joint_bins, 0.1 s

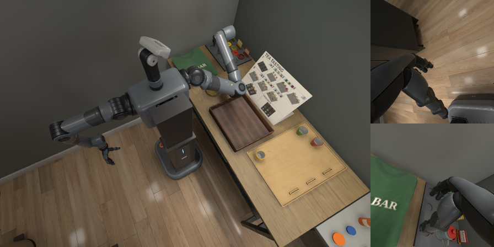R joints -38 50 53 128 65 -80 12, 336 -573 1059, -1 1 -100, 95 -30 -1, 71, tips 17 3 124, 27 90 125, 6 90 125, -13 40 67. L joints 16 94 -94 94 -94 34 -64, 98 472 682, -15 -50 -85, 44 -80 40, 96, tips 17 13 122, 29 -106 123, 6 -107 125, -18 -107 121. Torso joints 692. Base. Camera -487 100 2000, 38 -17 -91, -47 -88 -4

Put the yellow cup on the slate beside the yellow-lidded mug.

128 128 128 128 128 128 128 189 128 128 128 128 128 128 128 128 128 128 128 128 128 128 128 128 128 128 128 255 128 128 128 128 128 128 128 128 128 128 128 128 128 122 128 120
